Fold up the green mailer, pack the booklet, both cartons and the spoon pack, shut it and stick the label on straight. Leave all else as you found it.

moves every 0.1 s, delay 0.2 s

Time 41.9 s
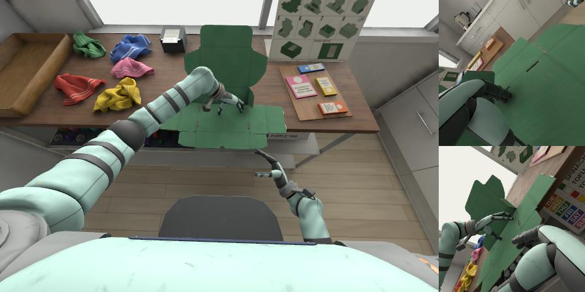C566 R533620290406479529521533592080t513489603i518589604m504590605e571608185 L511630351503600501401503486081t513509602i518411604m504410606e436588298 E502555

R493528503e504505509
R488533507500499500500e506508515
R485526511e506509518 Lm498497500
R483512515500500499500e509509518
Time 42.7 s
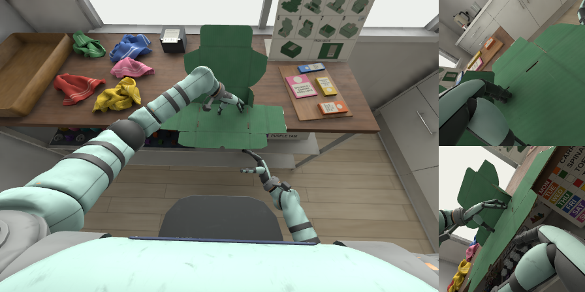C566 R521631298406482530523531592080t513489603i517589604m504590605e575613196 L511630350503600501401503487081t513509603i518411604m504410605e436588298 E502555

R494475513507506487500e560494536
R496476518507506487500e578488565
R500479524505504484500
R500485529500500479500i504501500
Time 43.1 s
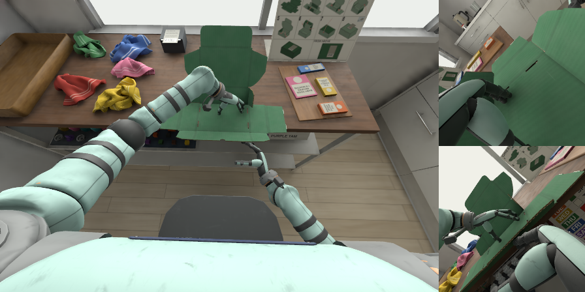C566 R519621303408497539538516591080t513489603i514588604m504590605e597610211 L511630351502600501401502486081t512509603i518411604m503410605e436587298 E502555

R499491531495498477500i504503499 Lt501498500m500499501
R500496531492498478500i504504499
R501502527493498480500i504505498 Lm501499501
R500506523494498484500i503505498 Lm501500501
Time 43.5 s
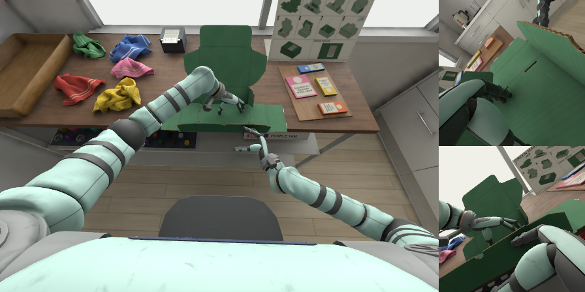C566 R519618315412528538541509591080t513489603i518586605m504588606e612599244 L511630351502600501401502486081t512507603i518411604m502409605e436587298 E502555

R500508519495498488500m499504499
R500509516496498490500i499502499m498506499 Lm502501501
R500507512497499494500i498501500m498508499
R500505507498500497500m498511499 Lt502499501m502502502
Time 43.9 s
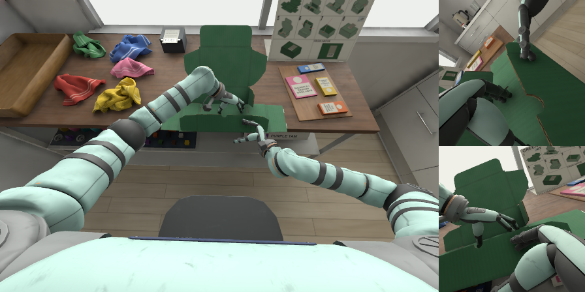C566 R519622323418547533541507591080t513489603i520588605m505582606e613593259 L511630351502600501401502486081t513507603i518411604m502408605e437587298 E502555

Ri499502499m497515498
R498504505498499500500m497518498 Lm503503502
Rm496520497
R499502503m495522497 Lt503499500
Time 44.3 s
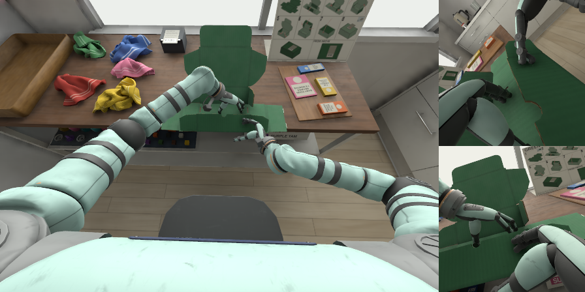C566 R519623324420550533542506591080t513489603i518589604m506580606e612593261 L511630351502600501401502486081t512507603i518411604m502409605e437587298 E502555

R498495493500500504500m495523496 Lm504503501
R498489480501500507500m494524495 Lm504504501
R499490468501501506500m495519494
R501495462m497510496
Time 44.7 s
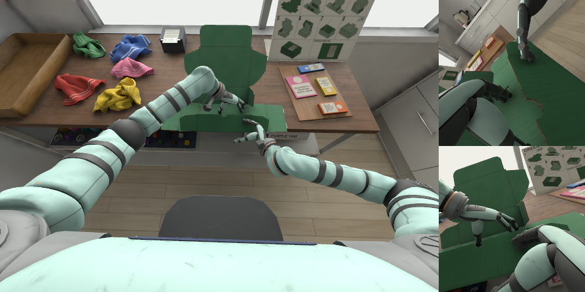C566 R519620319418546534542507591080t513489603i518589604m502596604e613593256 L511630351502600501401502486081t514508603i518411604m504409605e437587298 E502555

R511501466497502502500m499503498 Lm502505502
R522504475495502503500m502493502e517490470
R516503486497501502500m503487504e512491480
R505501495m503487504 Lm502505503
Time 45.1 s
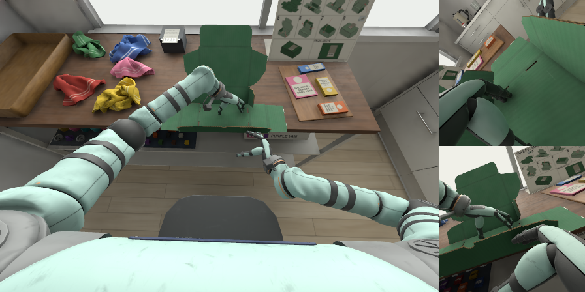C566 R524620305417544535544512589080t513489603i518589604m500603601e618593243 L511630351502600501401502486081t514508603i518411604m504409604e436587297 E502555

Lm502506503
Rm501496501 Lt501498500
hold
hold
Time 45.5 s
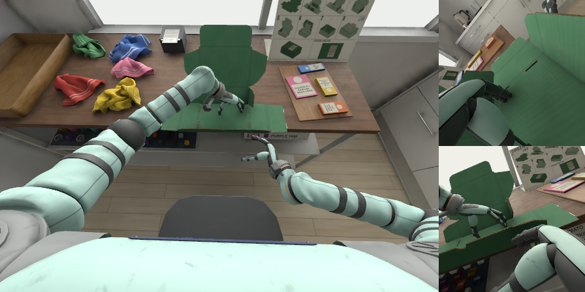C566 R526620303417544535544512589080t513490603i518589604m503590605e619592242 L511630351502600501401502486081t514508603i518411604m504409605e436587297 E502555

Lm502507502
hold
Lt500498501
hold
Lm502508502
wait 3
R512504503501499499500
R524508505501497497500
R528509505501496497500
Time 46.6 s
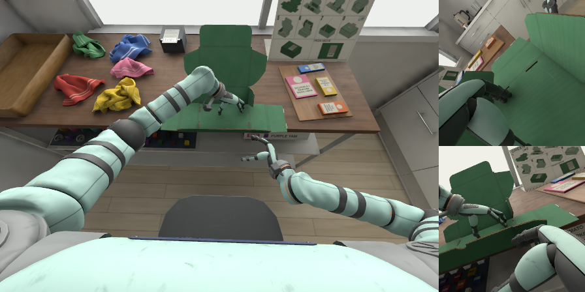C566 R526620304417544535544512589080t513490603i518589604m503590605e621590241 L511630351502600501401502486081t513509603i518411604m503410605e436587297 E502555

R526509507502496497500
R521505515501497498500
R514501522500496499500 Lm502508502
R507498528500492500500
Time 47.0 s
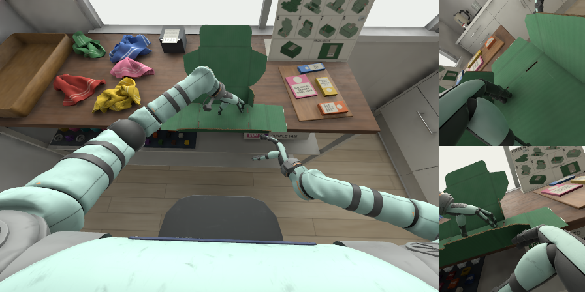C566 R539625308417547531539508592080t513490603i518589604m503590605e627580240 L511630351502600501401502486081t513509603i518411604m503410605e436587297 E502555

R502497531500488500500
R496498530500486500500
R488499527500484500500e494487538 Lt500497500
R480498521500483499500i500502499e491487541
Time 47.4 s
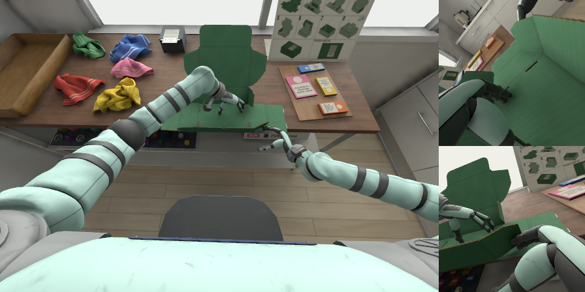C566 R540625319414547519526508596080t513490603i518588604m503590605e627575251 L511630351502600501401502486081t513509603i518411604m503410605e436587297 E502555

R475498513500483499500e488489537
R473498502500484499500e488493530
R474500493500485499500e489497522 Lm502509503
R479502488500487500500e492500514
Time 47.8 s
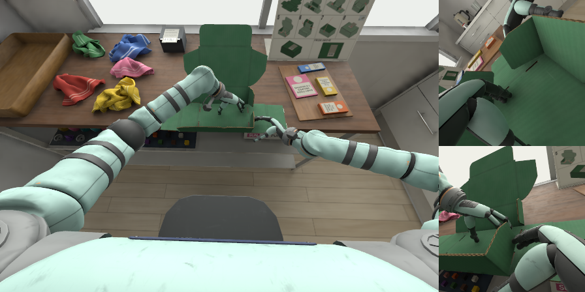C566 R531624325412547497501508600080t513490603i518589604m503590605e622571266 L511630350502600501401502486081t513508603i518411604m503410605e436588297 E502555

R485502487500489500500i500499500
R492502490500493500500i500497501
R498500497500498500500i500499501
R509497508500506500500
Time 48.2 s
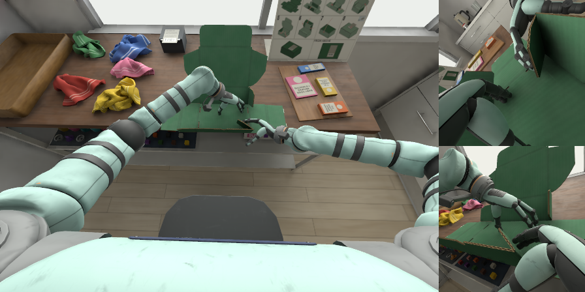C566 R523625320414547481483507598080t513490603i518589603m503590605e620572269 L511630350502600501401503486081t513508602i518411604m503409605e436588297 E502555

R520495516500514500500i500501500 Lm502510502
R531497512501518500500
R537498504503516500500
R535496498508505501500 Lt499497500
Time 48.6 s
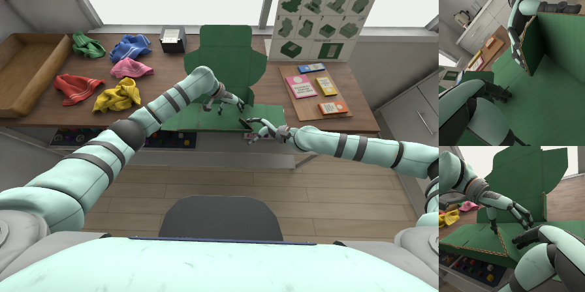C566 R529624324412547493496507600080t513489603i518589604m503590605e623569266 L511630350502600501401503486081t513508602i518411604m503410605e436588297 E502555

R531495495512493500500
R533497494514488498500 Lt499497501
R539498492518487496500 Lm503511502
R540498490522488495500
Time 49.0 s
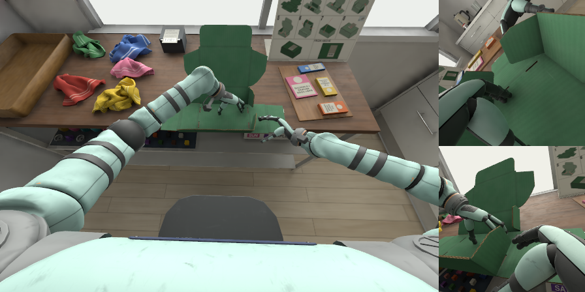C566 R544623324412547500497494600080t513489603i518589604m503590605e624584242 L511630350502600501401502486081t513508602i518411604m503410605e436588297 E502555

R531500489524493493500
R521503490525500491500e482521470
R513506490526506489500e477523466
R507508489526510488500 Lm503510503
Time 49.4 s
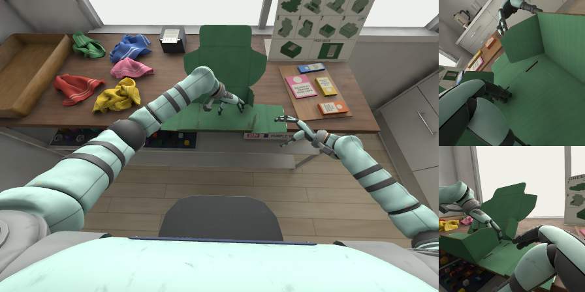C566 R559623320417555506482463591080t513489603i518589604m503590605e616597226 L511630351502600501401503486081t513509603i518411604m503411605e436588297 E502555

R505509489526513488500
R504510490526513488500
R504511490525513488500 Lt499497500
R504512490525513488500
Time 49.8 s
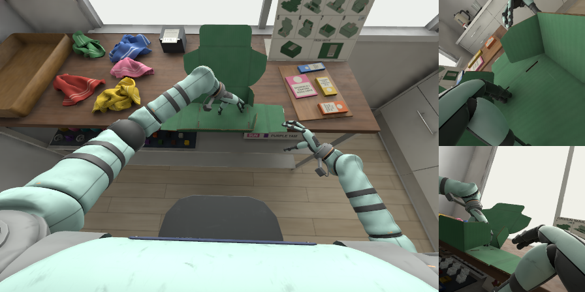C566 R564627316432560542485432572080t513489603i518589604m503590605e598609209 L511630351502600501401503485081t513508603i518411604m503410605e436588297 E502555

R504512490526513488500e441516489
R503511491524512488500
R502506495515508493500
hold
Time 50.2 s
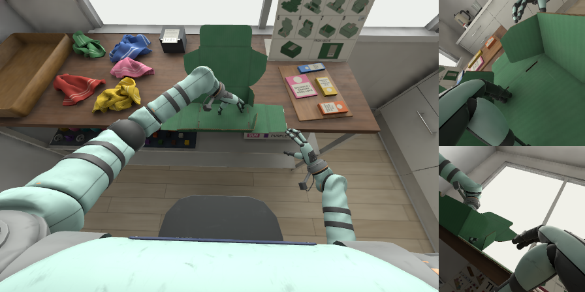C566 R567632312456545578482411541080t513489603i518589604m503590605e572617204 L511630351502600501401503485081t513508603i518411604m503409605e436588298 E502555

hold
Lm503512502
hold
hold
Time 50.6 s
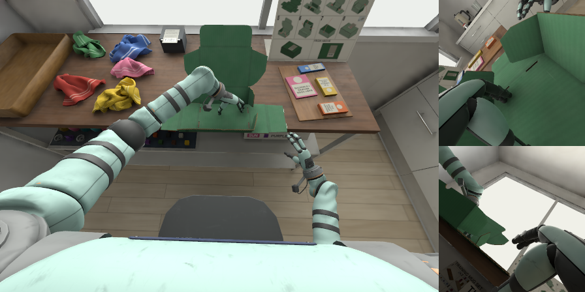C566 R567633312459542581481409537080t513489603i518589604m503590605e569617204 L511630351502600501401503485081t513508602i518411604m504410605e436588297 E502555

hold
hold
Lm502512502
hold
hold
hold
hold
hold
hold
Lm503513502
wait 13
Lm502514502
hold
hold
hold
L498508497
L497502496498501503500
R500499500500500499500 L497495493497501502500
L495494482492503502500t500502501
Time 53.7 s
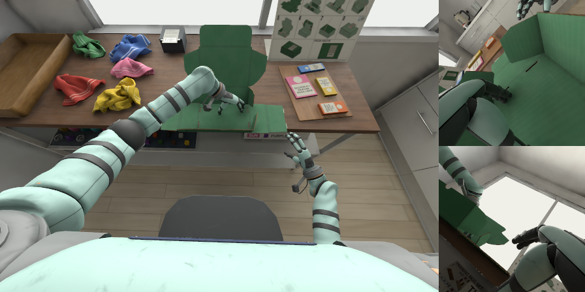C566 R567633312459542581481409537080t513489603i518589604m503590605e569617204 L511630350502600501401502486081t513507603i518411604m503411605e436587297 E502555

L494496471487505501500t500504501m501500500
L494499465484505499500m499490499
R499499499 L494500465484505499500t501502500m498488498
L495501470487504500500
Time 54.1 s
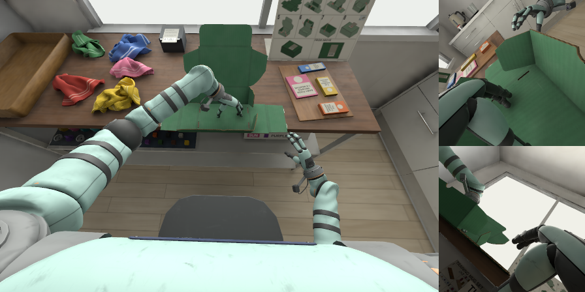C566 R567633312459542581481409538080t513489603i518589604m503590605e569617203 L509628340501599487400500491081t512510603i518411604m506421607e432588296 E502555

L497501476492503500500
L498500483496501500500
L499500487m500499500
L499500488
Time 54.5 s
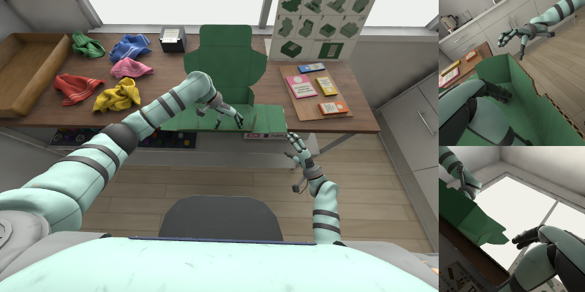C566 R567633312459542581481409538080t513489603i518589604m503590605e569617203 L508629328501596472400500496081t513511603i518411604m503410605e429590294 E502555

L500499491501500500500
L503498508506497501500
L506497526512495501500
L507496534515494501500m500501500e513498504
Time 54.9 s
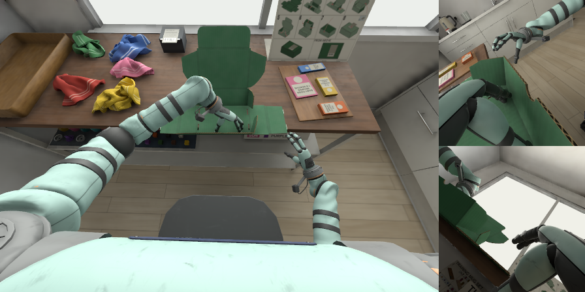C566 R567633312459542581481409538080t513489603i518589604m503590605e569617203 L508629325501596473400500495081t513511603i518411604m504410605e428591293 E502555

L507497534516493501500
L506500527513495501500
L503504518509497501500
L501508509505498501500
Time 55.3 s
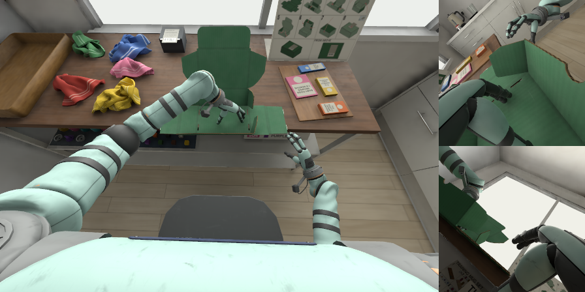C566 R567633312459542581481409538080t513489603i518589604m503590605e569617203 L511629341500600495401500486081t513511603i518411604m504410605e433590295 E502555

L500510502
L499510500
Lm498499502
L499509501
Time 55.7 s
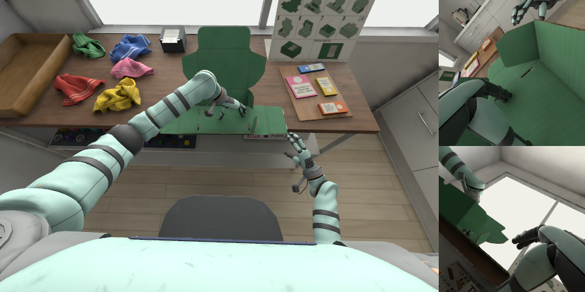C566 R567633312459542581481409537080t513489603i518589604m503590605e569618204 L512630345501600500401502484081t513511603i518411604m505411604e434591295 E502555

hold
Lm497498502
Lm497498502
Lt499499500
Lm496497502
L499509501499499503500t499498500
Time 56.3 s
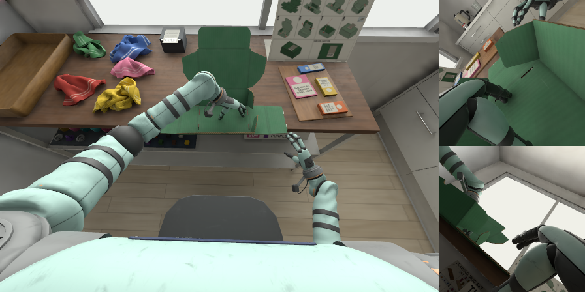C566 R567633313459542581480409537080t513489603i518589604m503590605e569618204 L512630345503600501401503484081t513511603i518411604m505411605e434591295 E502555

hold
R501508504503499502500t500509501i500491501m500495500 Lt500498501m495497502
R502524512509498505500m500489500
R501532519513499507500t500508501i500492501m500488500 L500510501m495497501
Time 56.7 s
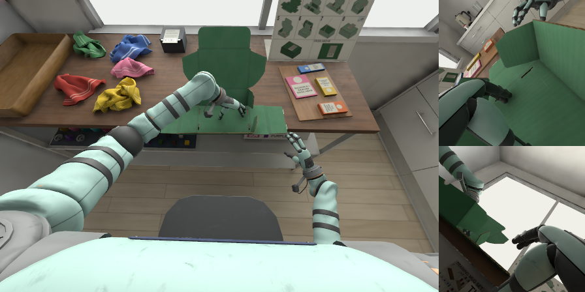C566 R567633313458541581481409537080t513490603i518589604m503590605e569618206 L512630345503600501401503484081t512511603i518411604m505411605e434591295 E502555

R500528522512500507500t500506500i500495500m500495500
R500514522508500505500t500503500i500498500 Lm495496500
R500496521503499502500t500512501i500492501m500498500
R501480517496496497500t500503500i500498500m500499500 Lm495495500
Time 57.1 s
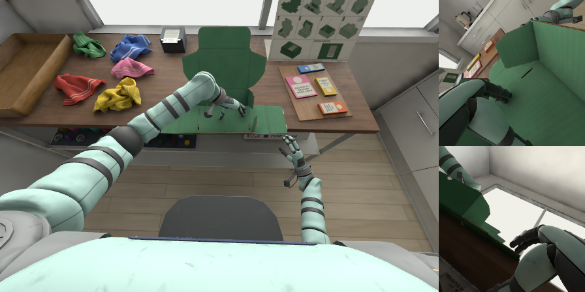C566 R567644321454522586490402519066t513500605i517578605m503579605e568622225 L512630345504600501401504484081t512511603i518411604m504412606e434591295 E502555

R501467510489492493500t500499500i501500500m500498500
R500462505485487490500i500502499m500499500 Lt501499500
R498462504484483488500
R495465506484480487500
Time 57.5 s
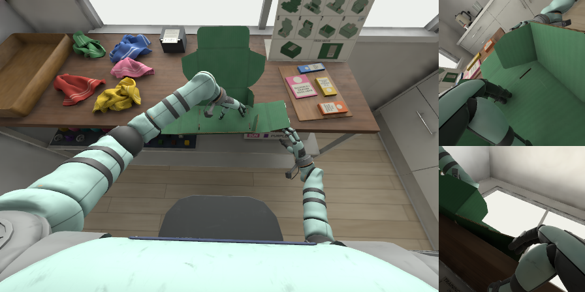C566 R567635326448532579482405526060t513504605i518576605m503577605e577620222 L512630345503600501401503484081t512510603i518411604m502410605e434591295 E502555

R493467506486477486500i500501500e568470520 Lt502500500m498497500
R490468507488475485500
R486470508489474486500 Lm499497500
R482472510492473488500i500502500 Lt502499500
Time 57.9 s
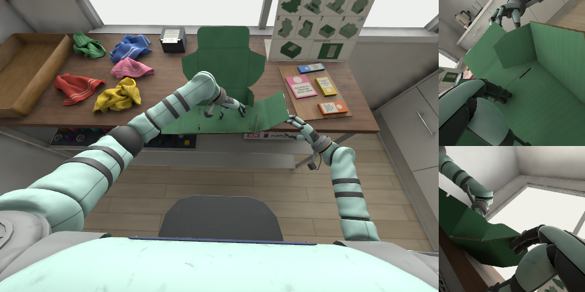C566 R564621328437559550452420536061t513502605i517576605m503577605e604608230 L512630345503600501401503484081t512510603i518411604m502410605e434591295 E502555

R478475514495471490500
R475478517497472492500 Lt502498500m499497501
R474481520499475493500 Lt502497500
R474486520500481494500i500502500 Lt502496501m499497501
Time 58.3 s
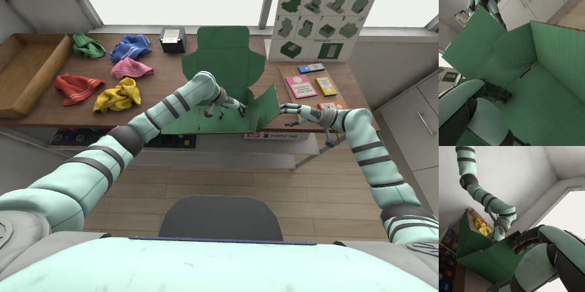C566 R555610331435574516428433517062t513502605i518576605m503576605e612594256 L512630345503600501401503484081t512510603i518411604m503410605e434591295 E502555

R477491519500490497500 Lt502495501
R479495518499496499500 Lt502494502m499498501
R481498516500499500500
R483500514 Lt502495501
